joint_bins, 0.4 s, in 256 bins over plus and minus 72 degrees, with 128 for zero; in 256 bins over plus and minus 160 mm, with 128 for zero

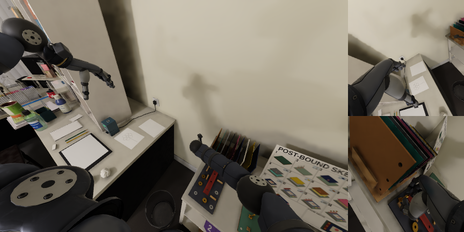R joints 60 -18 -103 33 -137 93 -45, 557 5 38, 3 -8 -100, 32 -94 9, 6, tips 18 32 106, 18 63 108, 7 43 74, -10 40 66, -22 39 59. L joints 61 115 -37 108 109 -73 2, 360 523 513, 0 0 -100, -100 0 0, 96, tips 15 12 123, 21 -106 124, 4 -106 125, -13 -107 122, -28 -104 102. Torso joints 798. Base. Camera 125 42 740, 67 37 -64, 48 -88 0

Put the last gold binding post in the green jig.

128 128 128 128 128 128 128 0 128 132 129 128 125 128 128 128 128 128 128 128 128 128 128 128 128 128 128 128 128 128 255 128 128 128 128 128 128 128 128 128 128 128 128 128 128 128 128 128 128 128
